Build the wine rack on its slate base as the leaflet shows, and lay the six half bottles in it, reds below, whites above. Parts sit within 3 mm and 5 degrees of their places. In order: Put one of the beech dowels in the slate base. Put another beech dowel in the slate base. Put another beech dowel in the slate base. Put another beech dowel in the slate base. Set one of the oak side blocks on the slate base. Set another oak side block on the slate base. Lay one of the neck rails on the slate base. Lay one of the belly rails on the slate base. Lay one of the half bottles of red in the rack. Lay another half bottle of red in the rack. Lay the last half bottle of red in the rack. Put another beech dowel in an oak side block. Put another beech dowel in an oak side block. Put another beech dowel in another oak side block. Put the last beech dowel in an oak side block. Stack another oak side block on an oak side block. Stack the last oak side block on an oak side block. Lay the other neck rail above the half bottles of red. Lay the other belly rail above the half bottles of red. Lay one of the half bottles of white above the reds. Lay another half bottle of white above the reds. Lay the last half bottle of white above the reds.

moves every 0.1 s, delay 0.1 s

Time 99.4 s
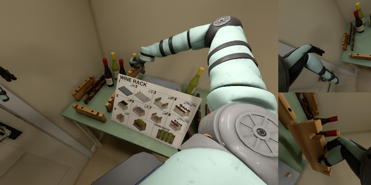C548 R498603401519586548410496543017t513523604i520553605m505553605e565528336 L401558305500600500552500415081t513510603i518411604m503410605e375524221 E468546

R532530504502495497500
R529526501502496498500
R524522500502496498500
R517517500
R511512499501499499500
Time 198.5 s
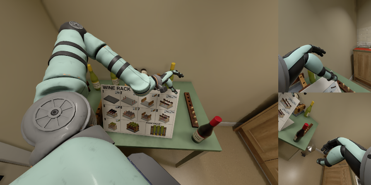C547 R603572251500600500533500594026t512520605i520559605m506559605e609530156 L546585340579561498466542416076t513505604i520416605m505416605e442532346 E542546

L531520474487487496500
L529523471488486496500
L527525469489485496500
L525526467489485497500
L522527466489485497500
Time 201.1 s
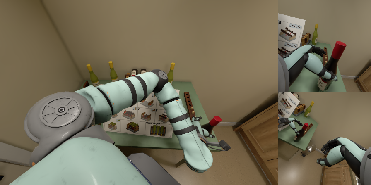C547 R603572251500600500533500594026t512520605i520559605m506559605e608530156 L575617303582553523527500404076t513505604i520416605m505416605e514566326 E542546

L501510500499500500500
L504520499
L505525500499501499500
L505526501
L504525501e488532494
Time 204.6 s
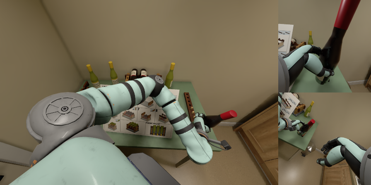C547 R603572251500600500533500594026t512520605i520559605m506559605e608530156 L580619311575560530518525405052t511491605i520428605m505427605e511572327 E542546

L490464533514505510500e488462520
L487464538514507510500e478464524
L484466541513508510500e469468526
L482468543512508509500e461473526
L481471545511508509500e455478524
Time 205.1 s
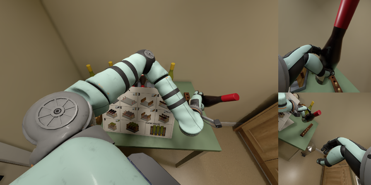C547 R603572251500600500533500594026t512520605i520559605m506559605e608529155 L574602331566565537498551414052t512492605i520428605m505427605e501552338 E542546

L479473545510508508500e451478521
L478475545509509507500e446479518
L477477546510511508500e446483512
Re502501502 L477478547510512508500e445484508
L476481546510512507500e448484503
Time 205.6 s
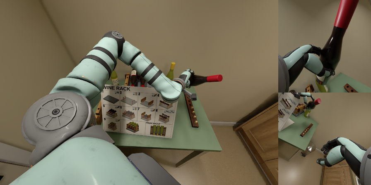C547 R603572250500600500533500594026t512520605i520559605m506559605e608529155 L564589357562568538474564428052t513492605i520428605m505428605e474540349 E542546

L476485544510513507500e458485498
L478488540510514508500m499514497
L480494535510514509500
L481496530510513509500
L482503525510512509500
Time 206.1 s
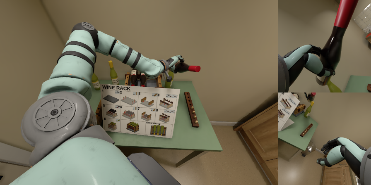C547 R603571250500600500533500594026t512520605i520559605m506559605e608529155 L553584379561571535447569451052t514492605i520428605m505428605e451533348 E542546

L483507522510512509500
L484513519510512511500
L483518518511510512500
L482522519511509513500
L481525520510508513500
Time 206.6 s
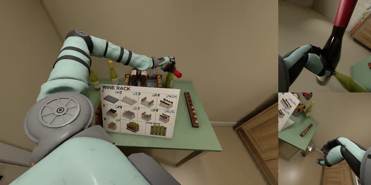C547 R603571250500600500533500594026t512520605i520559605m506559605e608529155 L544593391553576537425563478052t515492605i520428605m505428605e443538348 E542546

Re502501501 L481525520509507513500t500468492m500513498e496523501
Re503501501 L480524520508505513500e499520501
L480523521507503513500e508505502
L479525523507503513500e520490504
L479525524507504514500
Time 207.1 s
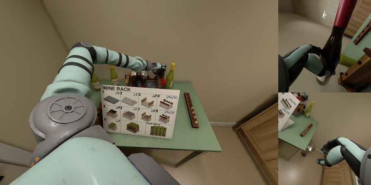C547 R603572251500600500533500594026t512520605i520559605m506559605e609530155 L533610404537581544410544495052t514492605i520428605m505428605e443548348 E542546

L480522523506504513500
L483516519505503510500
L488512511504502507500t499468492
L493509505502501504500
L496503501501500502500
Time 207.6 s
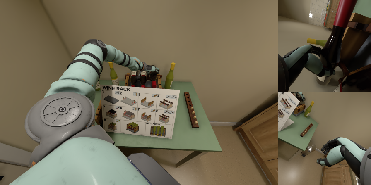C547 R603572250500600500533500594026t512520605i520559605m506559605e608530155 L524622415525583550404526504051t514492605i520428605m505428605e454546350 E542546

hold
L499497499
hold
hold
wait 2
L500503498
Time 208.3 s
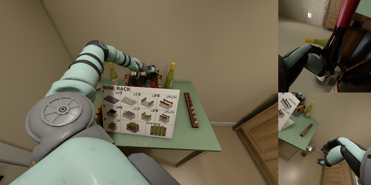C547 R603572251500600500533500594026t512520605i520559605m506559605e609530155 L524623415524583550403525504052t514491605i521428605m505428605e455548350 E542546

L500510497
L499512498
L499511498
L500508497501500500500
L499506498
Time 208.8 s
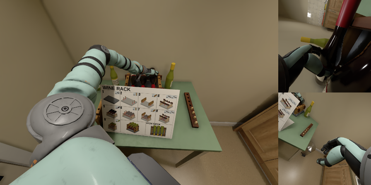C547 R603572250500600500533500594026t512520605i520559605m506559605e608530155 L524629415524583550403525504052t513491605i521428605m505427605e456552350 E542546

L499502498t499469492m500514497
hold
hold
hold
L499498498500500500500
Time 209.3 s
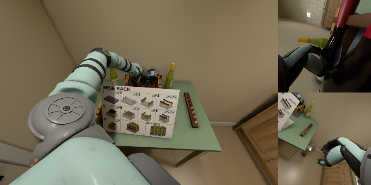C547 R603572251500600500533500594026t512520605i520559605m506559605e608530155 L524632415524583551403525504051t512491604i520427605m505427605e456555350 E542546

hold
hold
L499498499t500484498i499508500m500508499
Lt501500500i500501500m500501500
L499497499t500501500i500499500m500499500
L499496499t500501500i500498500m500498500
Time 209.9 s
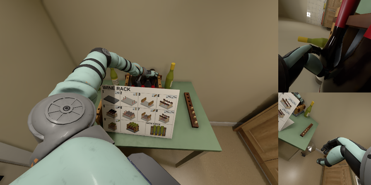C547 R603572251500600500533500594026t512520605i520559605m506559605e608530155 L524632415523583551403525504053t512492604i520427606m505426605e456555350 E542546

L498491497t500501500i500498500m500498500
L497484496t499502499i500497500m500497500
L496478494t499508499i500495500m500495500
L497476493t500507500i500497500m500497500
L498480494t500504500i500499500m500499500
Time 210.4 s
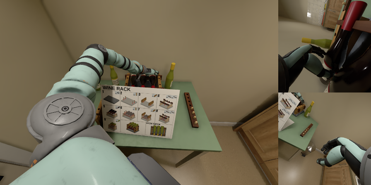C547 R603572250500600500533500594026t512520605i520559605m506559605e608530155 L523626414524583551403525504060t512496604i520423606m505423605e453550350 E542546

L499485496t501499501i500502500m500502500
L499491498
hold
Lt500499500
hold
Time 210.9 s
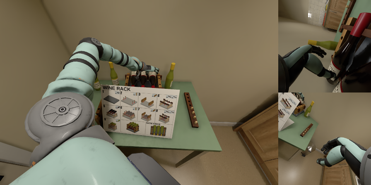C547 R603572251500600500533500594026t512520605i520559605m506559605e609530155 L522620412523583551403525504063t513499605i520423606m505423605e450545350 E542546

hold
hold
L500498499
L501498499
hold
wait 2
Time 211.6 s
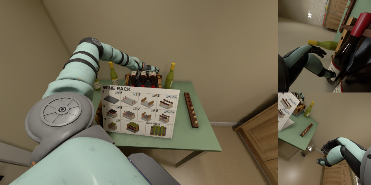C547 R603572251500600500533500594026t512520605i520559605m506559605e609530155 L523620412524583551403525504063t513498605i520423606m505423605e450545350 E542546

L500497498499499500500
L501492498496496498500
L504483499491490495500
L507474498485483491500
L510463496479476487500
L512454493474472484500
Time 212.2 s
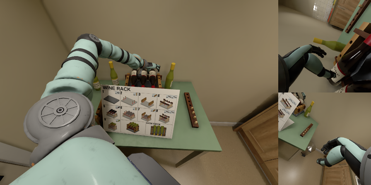C547 R603572251500600500533500594026t512520605i520559605m506559605e609530155 L525614412523588543406532486063t513498605i520423606m505423605e450541349 E542546

L512448489471470482500e488479494
L511444484468468480500e488477493
L510443480468468480500e487478492
L507445476469471480500e486480491
L504449476472473482500e487483491
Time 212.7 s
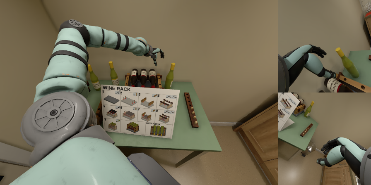C547 R603572251500600500533500594026t512520605i520559605m506559605e609530155 L532586404540591508446531421062t513498605i520423606m505423605e442530346 E542546

L501457477476477485500
L499466480482482488500
L498475485487487492500
L498485491492493496500
hold
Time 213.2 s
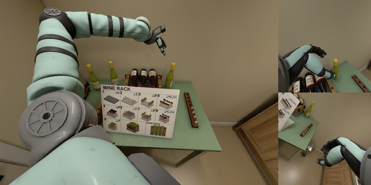C547 R603572251500600500533500594026t512520605i520559605m506559605e609530156 L533564393562578494487503401062t513498605i520423606m505423605e436522342 E542546

hold
L499499499500500500500
hold
L501497498t500498500i500502500m500503500
L509495495499504503500t500493500i500507500m500508500
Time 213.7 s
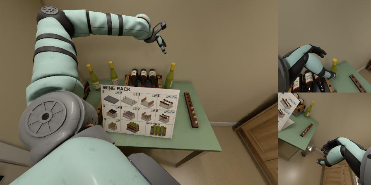C547 R603572251500600500533500594026t512520605i520559605m506559605e609530155 L533563392563577493490500401062t513498605i520423606m505423605e435522341 E542546

L519492492498508507500t500489500i500511500m500512500
L528490488497511509500t500489500i500511500m500512500
L533490485497513510500t500490500i500511500m500512500
L534491483497515510500t500490500i500505500m500506500
L533493480497515510500t500497500i500506500m500505500
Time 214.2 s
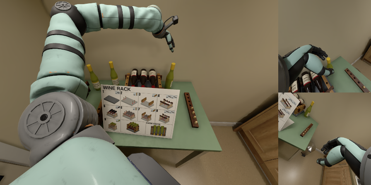C547 R603572251500600500533500594026t512520605i520559605m506559605e609530156 L544560387551584481474494404037t513486605i520436606m505437606e447519344 E542546

L533499476498515510500t500497500
L533505473498515509500t500498499i499503499m500503499
L532513470499515507500t501489498i499506499m500506498
L531520466501514506500t500498500i500502500m500501500
L528525465502512505500t500493498i500504499m500503499
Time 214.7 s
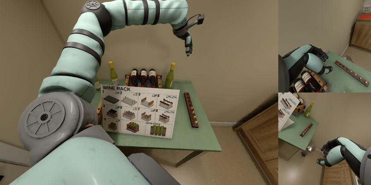C547 R603572251500600500533500594026t512520605i520559605m506559605e608530155 L562563373527590466450483415023t513479604i520443605m505444605e467520345 E542546

L523529466503510503500t499503501i500498501m500497501e523506498
L519532466504509502500i500498500e520506498
L517534467504508502500e521509498
L515537468505507501500e521511498
L514539470506506501500e522510496
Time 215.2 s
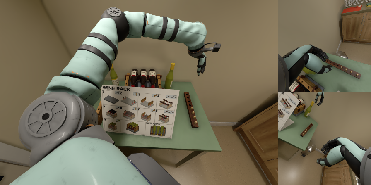C547 R603572251500600500533500594026t512520605i520559605m506559605e608530155 L575580355514593467435483426023t512478605i520443605m505443605e480524344 E542546

L512540472506505501500
L511541473506505501500
L509543474507505501500
L507544476508505501500
L506545478508504502500
